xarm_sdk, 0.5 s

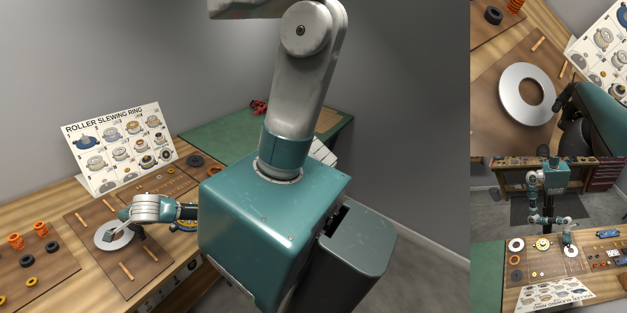R 459 73 56, 1 -11 -99, 100 4 1, 32, tips 15 15 108, 15 80 110, 6 44 75, -10 40 66, -22 39 59. Base. Camera -78 294 757, 49 -66 -57, -75 -65 11
arm.set_servo_cartesian([459.1, 72.6, 55.6, 179.5, 6.1, 92.0])
arm.set_gripper_position(280)
arm.move_thumb(15.5, 15.2, 108.0)
arm.move_index(15.3, 79.6, 110.0)
arm.move_middle(6.3, 43.9, 74.6)
arm.move_ring(-9.5, 39.8, 65.7)
arm.move_little(-21.7, 38.9, 59.5)
base.move(0.0, 0.0, 0.0)

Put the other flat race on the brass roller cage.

arm.set_servo_cartesian([471.5, 110.7, 33.0, 179.7, 0.1, 90.5])
arm.set_gripper_position(200)
arm.move_thumb(16.0, 16.6, 107.2)
arm.move_index(16.0, 77.4, 107.7)
arm.move_middle(6.3, 43.4, 75.0)
arm.move_ring(-10.2, 39.9, 66.5)
arm.move_little(-21.0, 38.9, 60.2)
